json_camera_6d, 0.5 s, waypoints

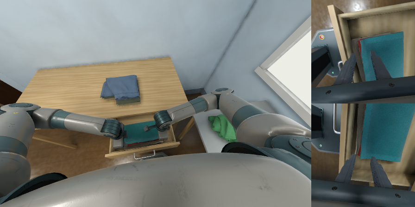R 33 212 707, 0 53 85, -15 -84 53, 41. L -201 250 689, 0 53 85, -16 -83 53, 41. Base. Head -9 57. Camera 1525, 0 -54 -84
{"right": {"position": [0.033, 0.212, 0.707], "rotation": [-0.988, 0.129, -0.084, -0.154, -0.837, 0.526], "gripper": 0.041}, "left": {"position": [-0.201, 0.250, 0.689], "rotation": [-0.987, 0.133, -0.085, -0.158, -0.835, 0.528], "gripper": 0.041}, "base": [0.000, 0.000, 0.000], "head": [-0.151, 1.001]}

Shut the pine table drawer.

{"right": {"position": [0.184, 0.135, 0.666], "rotation": [-0.993, 0.100, -0.065, -0.120, -0.837, 0.534], "gripper": 0.041}, "left": {"position": [-0.176, 0.277, 0.659], "rotation": [-0.987, 0.133, -0.085, -0.158, -0.833, 0.530], "gripper": 0.036}, "base": [0.000, 0.000, 0.000], "head": [-0.151, 1.000]}
